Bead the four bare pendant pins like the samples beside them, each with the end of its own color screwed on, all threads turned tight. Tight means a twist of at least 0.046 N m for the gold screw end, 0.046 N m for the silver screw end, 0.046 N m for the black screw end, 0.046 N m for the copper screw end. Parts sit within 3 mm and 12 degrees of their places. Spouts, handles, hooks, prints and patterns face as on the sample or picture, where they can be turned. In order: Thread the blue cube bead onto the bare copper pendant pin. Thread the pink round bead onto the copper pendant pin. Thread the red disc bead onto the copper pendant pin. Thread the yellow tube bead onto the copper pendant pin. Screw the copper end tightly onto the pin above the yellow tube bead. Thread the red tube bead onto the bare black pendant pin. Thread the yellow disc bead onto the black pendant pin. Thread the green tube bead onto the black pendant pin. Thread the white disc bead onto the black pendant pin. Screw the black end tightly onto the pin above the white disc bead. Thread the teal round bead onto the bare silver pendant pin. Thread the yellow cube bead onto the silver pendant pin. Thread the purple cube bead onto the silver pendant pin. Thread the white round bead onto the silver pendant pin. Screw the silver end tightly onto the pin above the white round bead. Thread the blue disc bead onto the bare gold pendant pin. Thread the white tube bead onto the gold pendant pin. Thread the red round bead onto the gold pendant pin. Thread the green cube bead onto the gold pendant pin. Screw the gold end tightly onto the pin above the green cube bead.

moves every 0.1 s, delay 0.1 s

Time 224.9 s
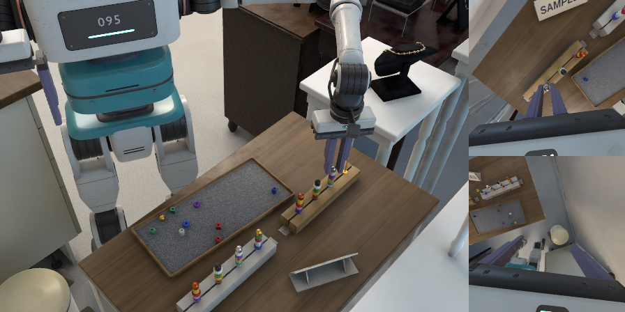C546 R405644412500600500405500470128e340594445 L558717454500600500406500466018e558637528

L500498500500446500500
L500499500500446500500
L500501500500446500500
L500501500500446500500e500497500
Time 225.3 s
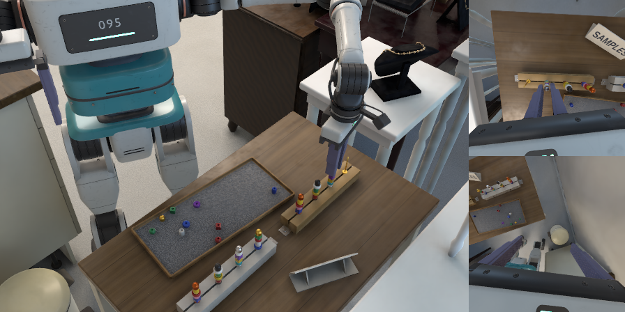C546 R405644412500600500405500470128e340594445 L558716454500600500462500407018e558638528

L500500500500446500500
L500500500500446500500
L500500500500446500500
L500500500500446500500
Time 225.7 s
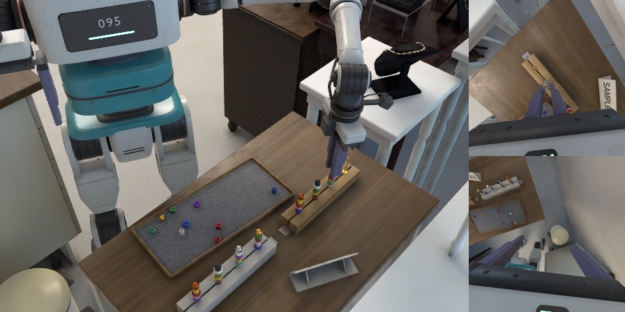C546 R405644412500600500405500470128e340594445 L558716454500600500543500410018e558637529

L500500500500454500490
L500500500501492500500e500498500
L500500500501533500500
L500500500500551500500
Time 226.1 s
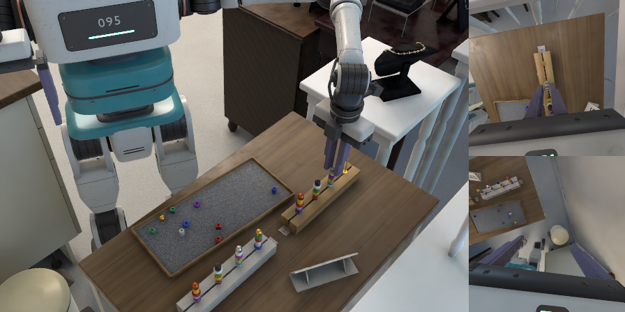C546 R405644412500600500405500470128e340593445 L558716454500600500555500417013e558637528

L501501500499554500500
L501501500500554500500e499497500
L501501500500554500496
L501501500500554500500
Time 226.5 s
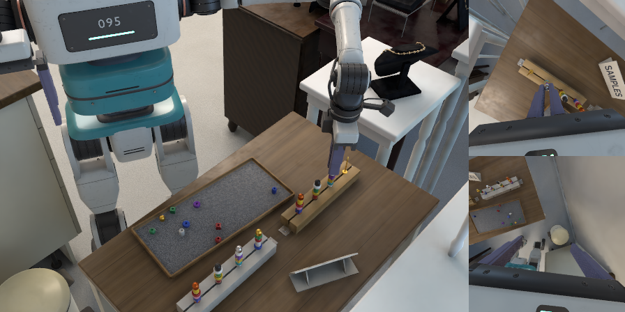C546 R405644412500600500405500470128e340594445 L558716454500600500475500403012e558637528

L501501499500554500500
L500501499499554500500
L500501499499554500500
L500501499500554500500e500498500
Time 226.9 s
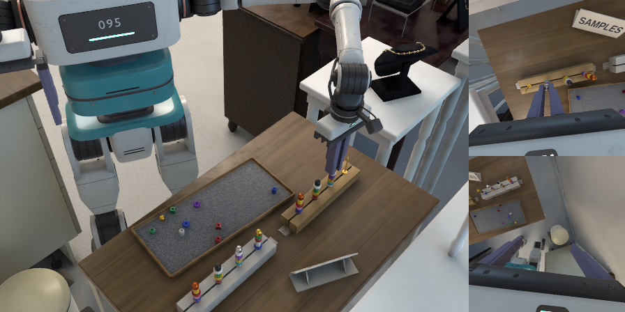C546 R405644412500600500405500470128e340594445 L558716454500600500412500453012e558638529

L500501499500554500500
L500501499500554500500
L500501499500554500500
L500501499500554500500
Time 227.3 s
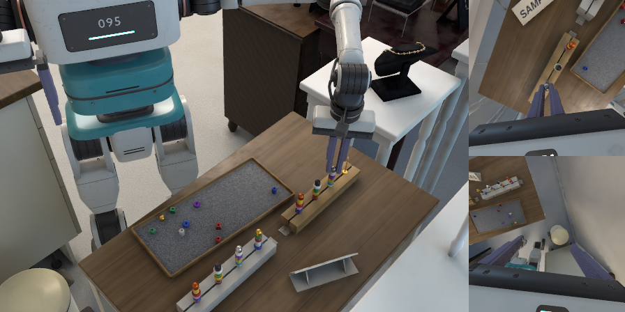C546 R405644412500600500405500470128e340594445 L559716454500600500406500534012e558638528

L499501499499554500500e500499500
L499501499500554501500
L499501499500554501500
L499501499500554500500
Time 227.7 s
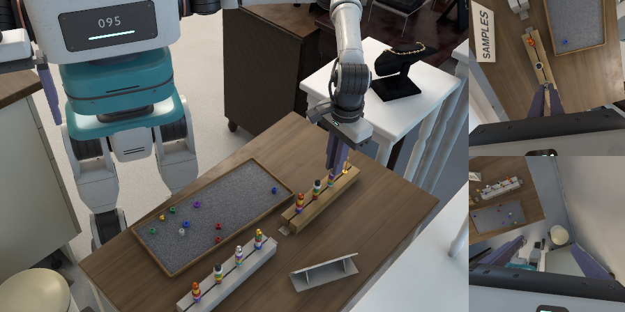C546 R405644412500600500405500470128e340594445 L559716454500600500461500592012e559638528

L499501499500554500500e500500501
L499501500500554501500
L499501500500554501500
L499501500500554500500e500499499
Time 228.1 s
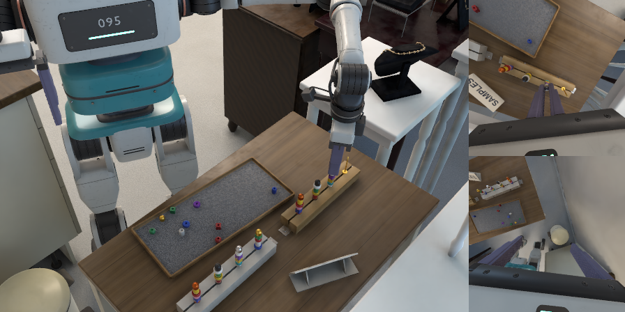C546 R405644412500600500405500470128e340594445 L559716454500600500542500591012e559639529

L499501500500554500510
L499501500500554500507
L499501500500550500500
L499501500501531500500
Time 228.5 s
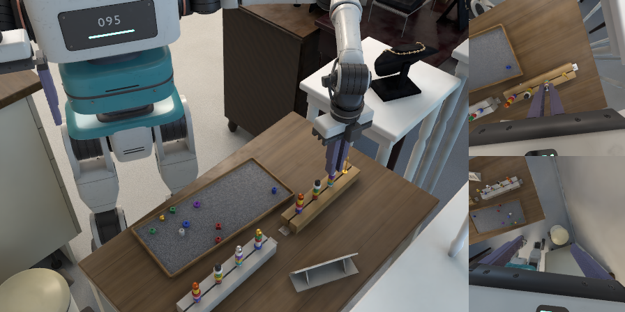C546 R405644412500600500405500470128e340593445 L558716454500600500595500532021e559639529

L501500500500511500500
hold
hold
hold
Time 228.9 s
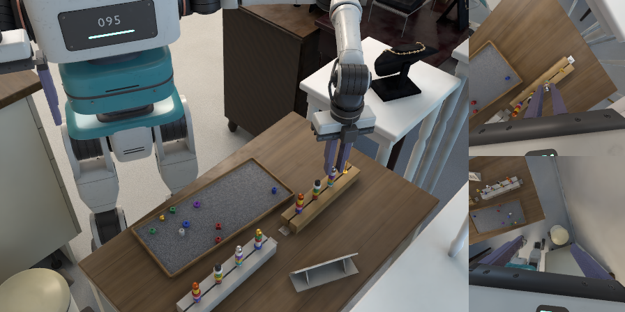C546 R405644412500600500405500470128e340593445 L558716454500600500597500522019e559639529

hold
L500500500500477500500
L500500500500453500500e499495498
L500500501501446500500
L499498500500446500500
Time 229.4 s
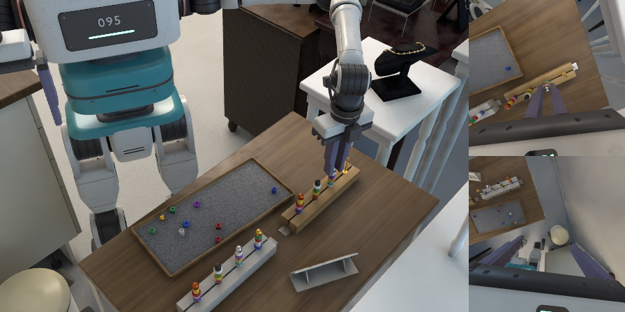C546 R405644412500600500405500470128e340594445 L558717454500600500577500563019e558638528

L500499500500446500500
L500501500500446500500
L500501499500446500500
L500500500500446500500
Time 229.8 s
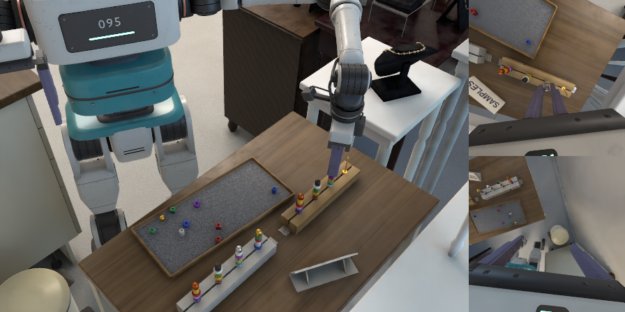C546 R405644412500600500405500470128e340594445 L558716454500600500505500600019e558639528

L500500500500446500500e500498501
L500500500499446500500
L500500500499446500500
L500500500500446500500
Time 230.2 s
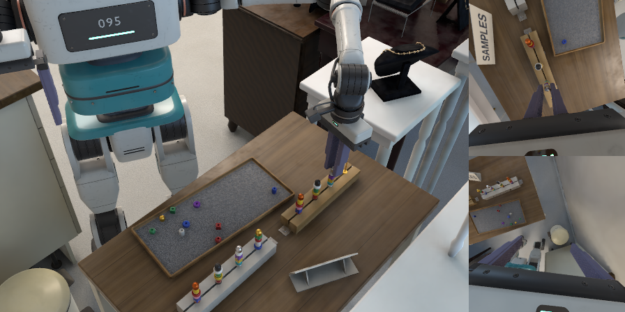C546 R405644412500600500405500470128e340594445 L558716454500600500430500571019e559638529

L500500500500446500500e500498500
L500500500500446500500
L500500500500446500500
L500500500500446500500
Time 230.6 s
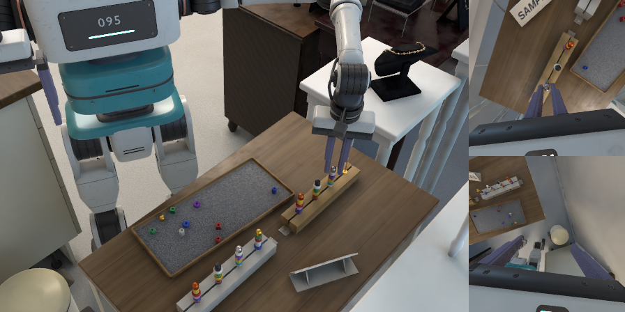C546 R405644412500600500405500470128e340593445 L558716454500600500400500496019e559638529

L500500500500446500500e499496500
L500500500500446500500
L500499500500446500500
L500500500500446500500
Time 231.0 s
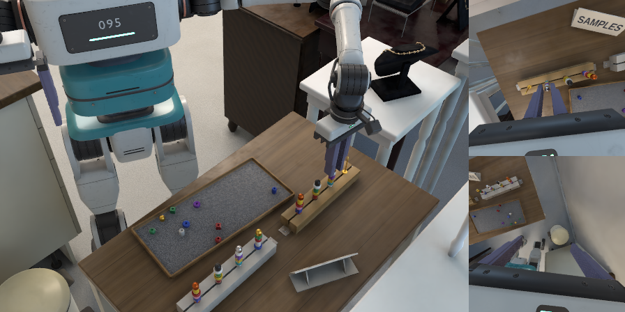C546 R405644412500600500405500470128e340594445 L558716454500600500436500423019e558637528

L500500500500446500500
L500500500500447500500
L500500500500446500500e500497499
L500500500500446500500
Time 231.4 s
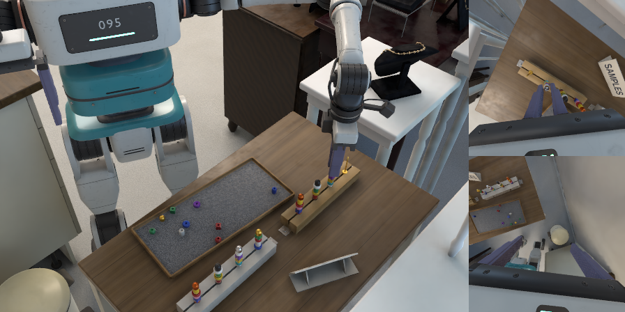C546 R405644412500600500405500470128e340594445 L558716454500600500513500401019e558637528

L500500500500446500500
L500501500500450500500
L500500500500469500500
hold
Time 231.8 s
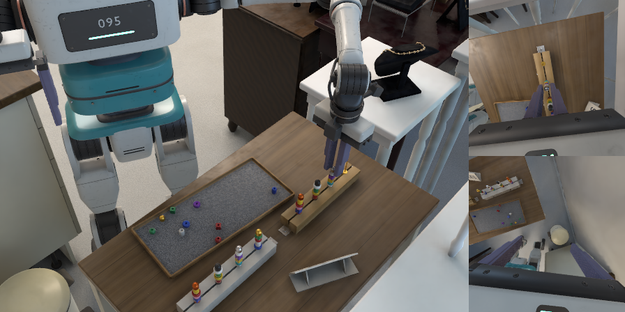C546 R405644412500600500405500470128e340594445 L558716454500600500578500437019e558638528

hold
L500500500500500500489
hold
hold
hold
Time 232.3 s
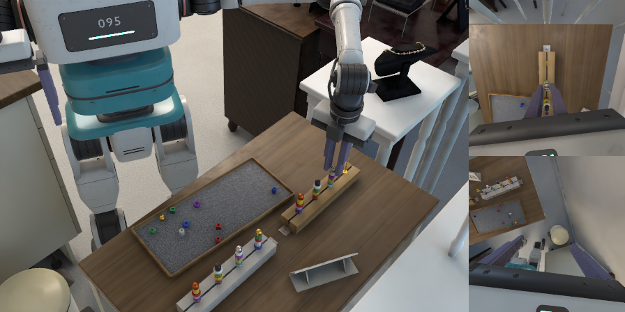C546 R405644412500600500405500470128e340594445 L558716454500600500580500440017e558638528

hold
hold
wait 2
L500499500500523500500
L500498500500546500500e500498501
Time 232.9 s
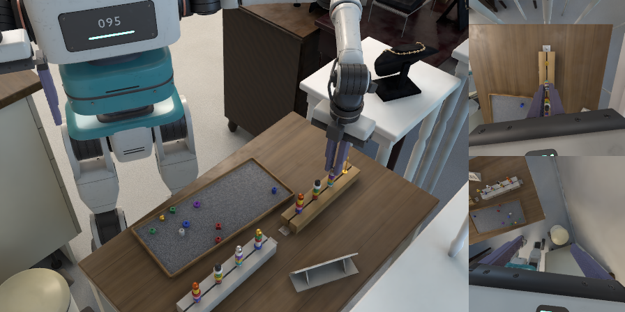C546 R405644412500600500405500470128e340594445 L558716454500600500571500429012e558638528

L500498500500553500500
L500497500500554500500
L500497500500554500500
L500497500500554500500e500499501
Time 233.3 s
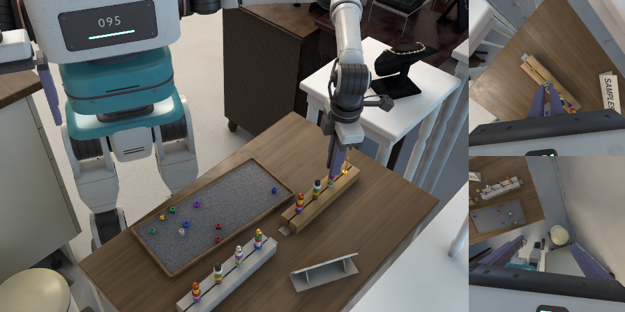C546 R405644412500600500405500470128e340593445 L558716454500600500496500400012e559638529

L500497500500554500500
L500497499499554500500
L500497499499554500500e500499502
L500497499499554500500
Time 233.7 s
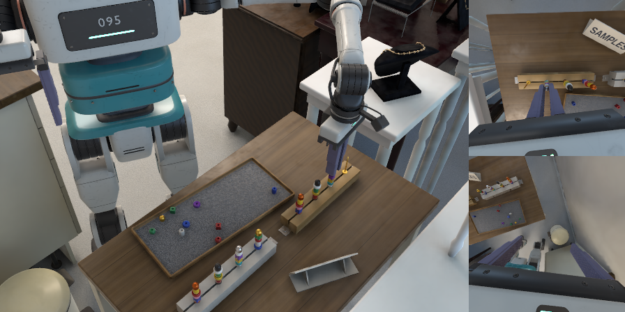C546 R405644412500600500405500470128e340593445 L558716454500600500423500436012e559638529

L500497499500554499500
L500497499500554500500
L500497499499554500500e500499502
L500497499499554500500
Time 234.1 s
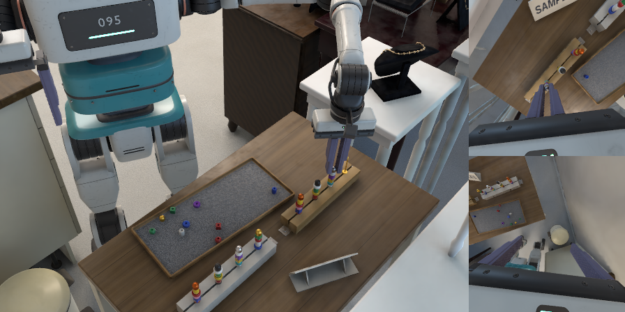C546 R405644412500600500405500470128e340593445 L558716454500600500401500513012e559638529

L500497499500554500500
L500497499500554500500
L499497499499554500500e500499501
L499497499499554500500
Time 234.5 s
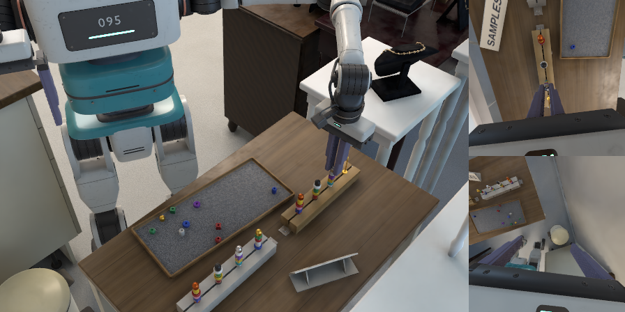C546 R405644412500600500405500470128e340593445 L558716454500600500443500582013e559638529

L500498500500554500500
L500498500500554500500
L500498500500555500500e499496499
L500498500500555500500
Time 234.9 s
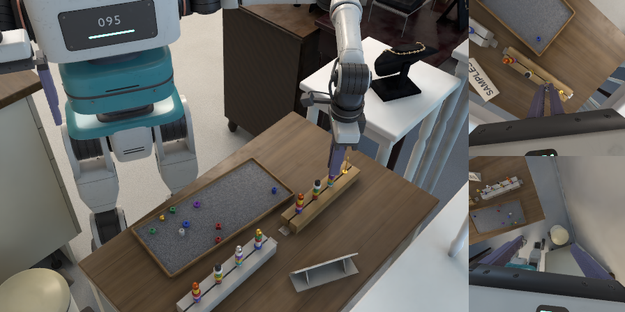C546 R405644412500600500405500470128e340594445 L558716454500600500523500597012e558638529

L500498500500554500500
L500499500500554500500
L499499500500554500500
L499500500500551499500
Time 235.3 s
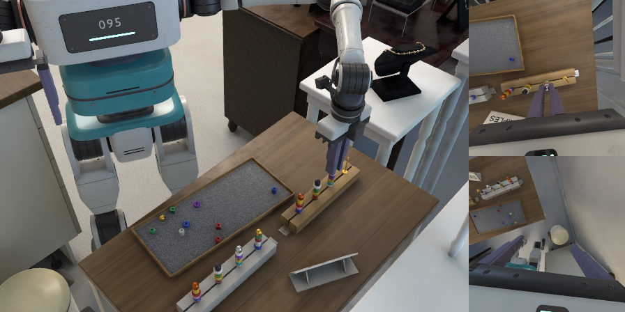C546 R405644412500600500405500470128e340594445 L558716454500600500587500549013e558639528

L500500500500532500500
hold
L500500500500502500500
hold
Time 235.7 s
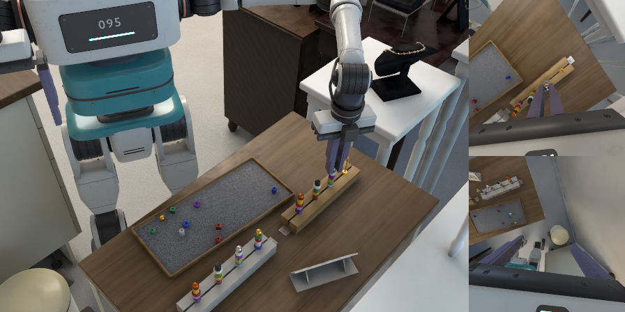C546 R405644412500600500405500470128e340594445 L558716454500600500597500523012e558639528

L500500500500500500510
L500500501500500500507
hold
hold
L500499500
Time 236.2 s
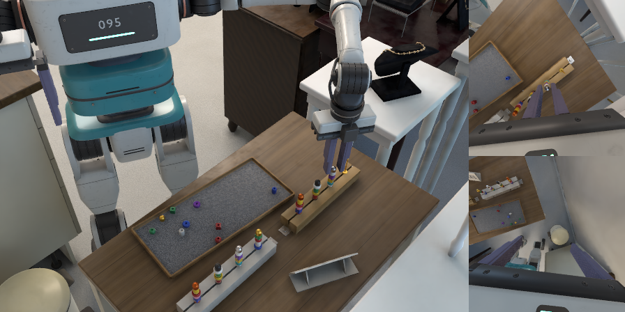C546 R405644412500600500405500470128e340594445 L558716454500600500597500523022e559639529

L500494500
L499487500
L497481499e500493500
L492479498500500500508e499490496
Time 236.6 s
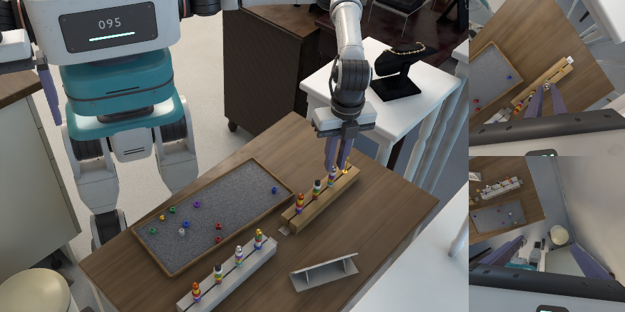C546 R405644412500600500405500470128e340593445 L558712454500600500597500523019e559637529

L478486493
L464494489
L455501487501501500500
L451506486
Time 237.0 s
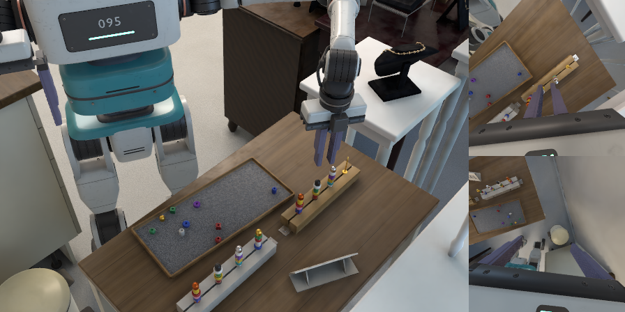C546 R405644412500600500405500470128e340594445 L546707450500600500597500522027e558635523

L450509485
L450511486
L451512486499501501500e490497469
L451513485e487497466
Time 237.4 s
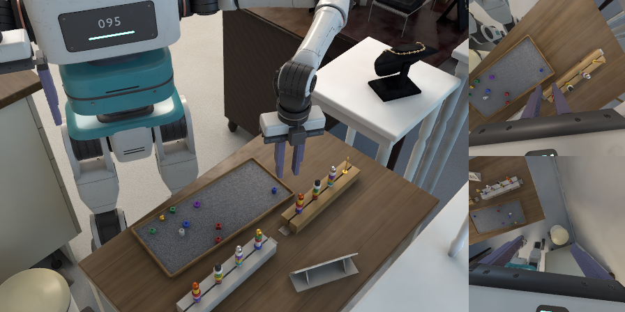C546 R405644412500600500405500470128e340594445 L524711444501600501598499522027e554634510

L451514486e485500465
L452514486500501500500e483502465
L452515486e479503463
L452516486e477505464
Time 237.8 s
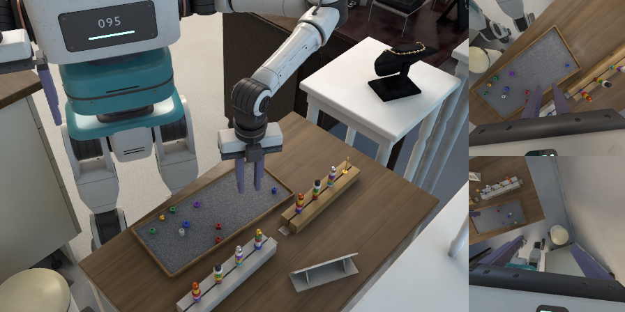C546 R405644412500600500405500470128e340594445 L502717437501600501598499520027e546634493

L452517486e474506465
L453517486499501501500
L457517487
L463516489
